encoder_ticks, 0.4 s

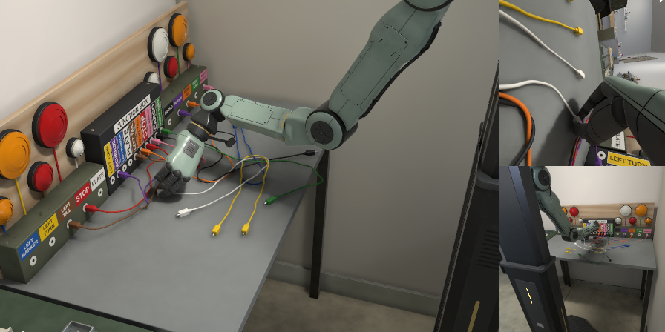R joints 13 21 68 52 -82 -139, 680 34 19, 61 19 -77, -29 96 0, 0, tips 19 42 148, 22 69 150, 8 52 80, -13 49 71. Torso joints 761. Base. Camera 20 1116 880, 30 -79 -54, -94 -35 -1
2201,2291,2819,2637,1119,469,0,19,42,148,22,69,150,8,52,80,-13,49,71,761,0,0,2048

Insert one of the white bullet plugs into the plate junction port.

2212,2263,2912,2631,1070,513,0,20,49,146,23,62,147,8,53,77,-13,51,67,761,0,0,2048
